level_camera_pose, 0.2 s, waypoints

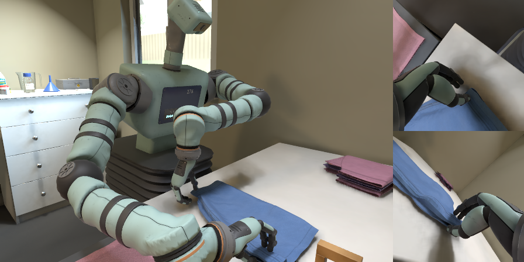R 122 336 416, 48 83 28, 72 -55 43, 24, tips 13 21 104, 18 58 105, 3 58 105. L -13 332 645, 40 83 40, 58 -56 59, 24, tips 13 -21 105, 18 -58 105, 4 -58 105. Base. Camera 366, 0 23 97, 100 -1 0
R530584354548583528572445543024t500500500i500500500m500500500 L497583411540583540558444559024t500500500i500500500m500500500 B500500500

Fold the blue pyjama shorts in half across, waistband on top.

R529584353548583527573445541024 L496583410541582540558443559024t500501500m500499500
